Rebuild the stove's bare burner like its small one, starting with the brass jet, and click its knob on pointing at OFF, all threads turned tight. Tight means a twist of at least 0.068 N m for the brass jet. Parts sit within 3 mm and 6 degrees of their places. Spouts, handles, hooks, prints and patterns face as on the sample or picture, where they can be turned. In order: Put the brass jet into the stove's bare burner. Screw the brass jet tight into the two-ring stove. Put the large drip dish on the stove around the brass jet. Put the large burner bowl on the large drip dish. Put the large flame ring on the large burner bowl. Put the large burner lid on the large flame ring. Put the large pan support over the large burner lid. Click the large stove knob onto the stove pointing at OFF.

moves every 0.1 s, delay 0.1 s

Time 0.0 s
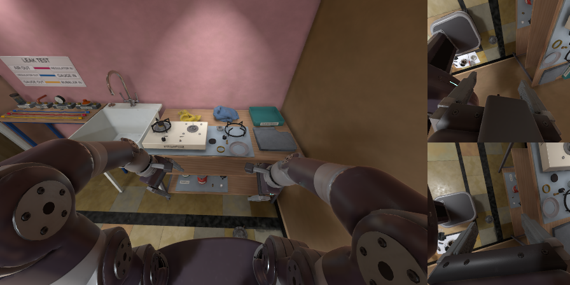C544 R536629321469590530506470595094e543536249 L463626324541590513538470588094e450534261

hold
R500497500 L500497500
R500490500e500491500 L500490500e500491500
R500483500e500482501 L500483500e500482501
R500481500e500478502 L500481500e500478502
R500485499e500483501 L500485499e500484501
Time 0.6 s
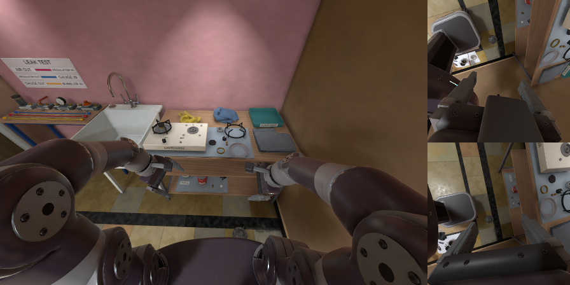C544 R536629321469590530506470595094e543537249 L463626324541590514538470588094e450535260

R500492499 L500492500e500492500
L500497500
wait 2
R500499500
hold
B506506500
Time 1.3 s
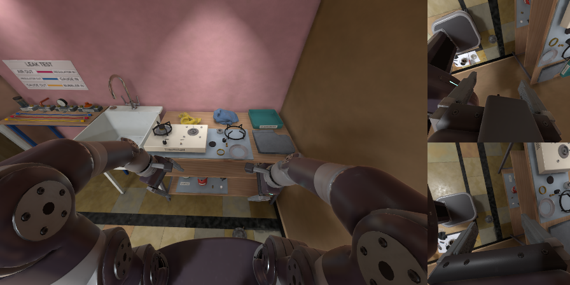C544 R536629321469590530506470595094e543536249 L463626324541590513538470588094e450534261

B516516500
B526527501
B533535501
B536538501
B534536500
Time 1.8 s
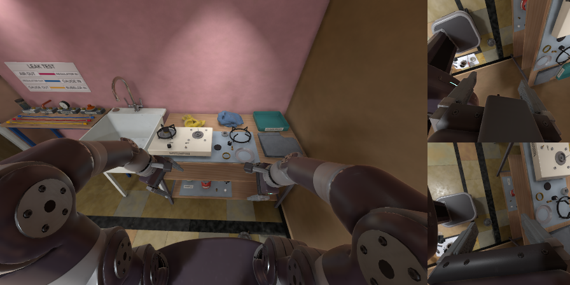C544 R536629321469590530506470595094e545536248 L462626325541590514538470588094e452534259

B527528500
B517517500
B508506500
B508502499
B517503498
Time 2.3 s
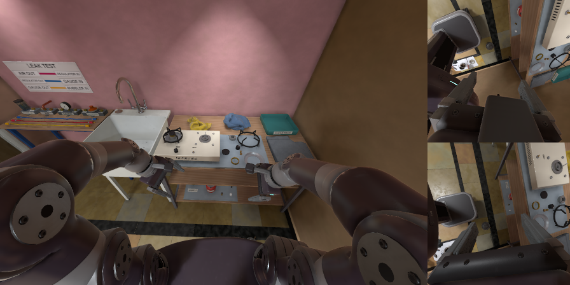C544 R537629320469590530506470595094e544536248 L464626324542590513538470588094e452534259

B529505496
B540507494
B549509492
B556511492
B561512491
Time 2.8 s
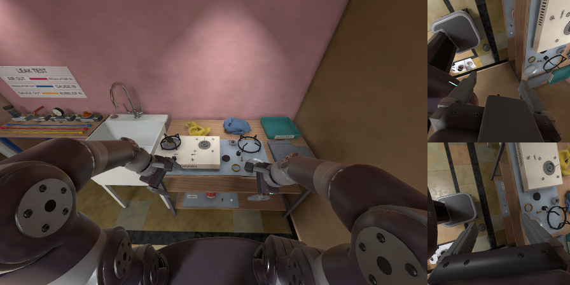C544 R536629321469590530506470595094e544536247 L463626325541590513538470588094e451534258

B564512490
B566512490
B566512490
B565512490
B561511491
